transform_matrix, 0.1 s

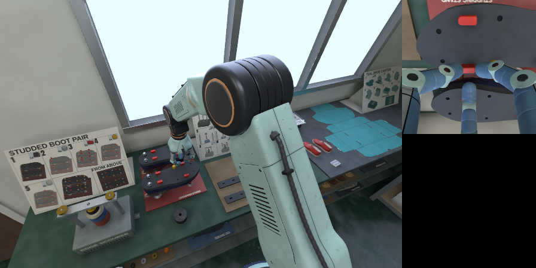R 511 97 180, 0 0 -100, 50 87 0, 19, tips 0 -17 146, 15 9 146, -15 9 146. Base. Camera 47 182 767, 69 -26 -68, -35 -94 0
matrix: -0.868 0.497 0.000 0.511 0.497 0.868 0.005 0.097 0.002 0.004 -1.000 0.180; gripper: 0.019; thumb: 0.000 -0.017 0.146; index: 0.015 0.009 0.146; middle: -0.015 0.009 0.146
base: 0.000 0.000 0.000

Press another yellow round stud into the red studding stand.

matrix: -0.867 0.498 -0.002 0.502 0.498 0.867 0.003 0.033 0.004 0.001 -1.000 0.183; gripper: 0.022; thumb: 0.000 -0.019 0.147; index: 0.016 0.009 0.146; middle: -0.016 0.009 0.147
